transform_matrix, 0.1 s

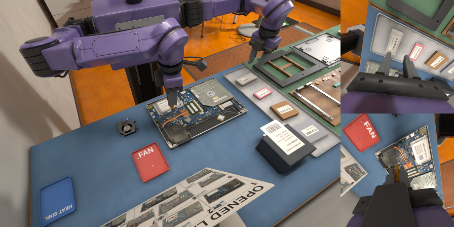R 461 15 960, 1 -1 -100, -99 11 -1, 16. L 350 430 922, 0 0 -100, 93 37 0, 34. Base. Camera 846 -97 1390, -60 16 -78, 31 95 -4
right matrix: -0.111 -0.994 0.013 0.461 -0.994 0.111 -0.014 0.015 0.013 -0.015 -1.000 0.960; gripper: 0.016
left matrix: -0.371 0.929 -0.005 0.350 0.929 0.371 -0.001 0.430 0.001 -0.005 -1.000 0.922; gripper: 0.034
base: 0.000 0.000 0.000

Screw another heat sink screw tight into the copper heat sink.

right matrix: 0.136 -0.991 0.002 0.452 -0.991 -0.136 -0.001 0.044 0.001 -0.002 -1.000 0.944; gripper: 0.000
left matrix: -0.371 0.929 -0.005 0.350 0.929 0.371 -0.001 0.429 0.000 -0.005 -1.000 0.922
